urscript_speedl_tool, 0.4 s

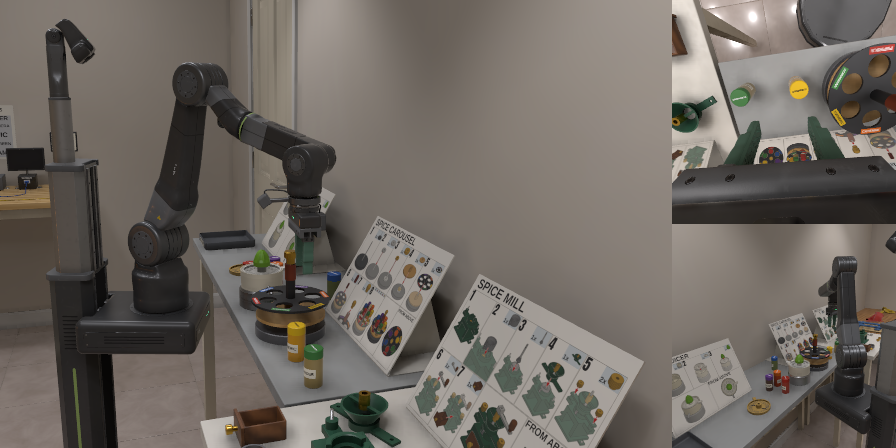R -63 403 1351, 0 100 0, -28 0 96, 56. Camera 641, 0 22 97, 100 -2 0

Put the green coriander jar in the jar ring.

speedl(in_tool([0.014, -0.167, 0.181, 0.00, 0.00, -0.07]), a=5)
rq_move(125)
